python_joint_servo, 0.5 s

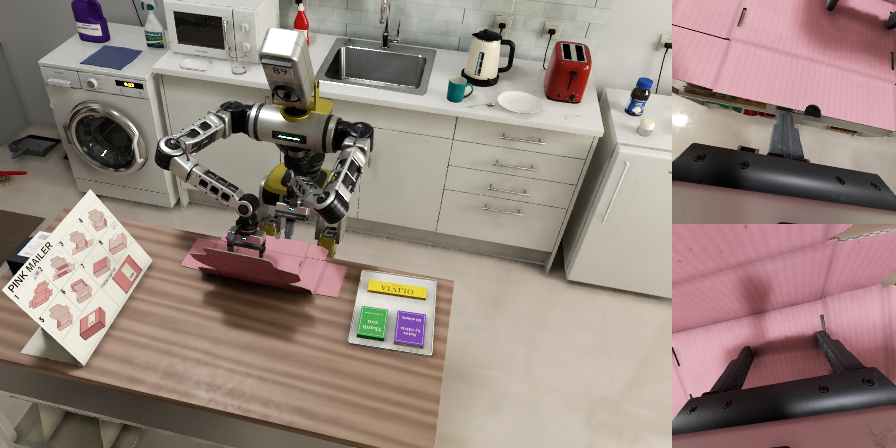R joints 95 20 -112 105 -107 68 88, 438 -41 17, 26 1 -96, 3 -100 0, 89. L joints 80 1 -125 137 -144 104 146, 251 36 -14, 59 1 -81, 3 -100 1, 0. Torso joints 430. Base. Camera 1682 557 1373, -73 -18 -65, -26 96 3
right.servo_j([1.658, 0.353, -1.958, 1.827, -1.864, 1.181, 1.532])
right.gripper.move(0.089)
left.servo_j([1.400, 0.012, -2.184, 2.385, -2.512, 1.823, 2.541])
left.gripper.move(0.000)
torso.move(0.430)
base.move(0.000, 0.000, 0.000)

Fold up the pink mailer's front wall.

right.servo_j([1.637, 0.346, -1.972, 1.813, -1.881, 1.165, 1.535])
right.gripper.move(0.090)
left.servo_j([1.439, 0.059, -2.163, 2.375, -2.499, 1.768, 2.488])
left.gripper.move(0.001)
torso.move(0.429)
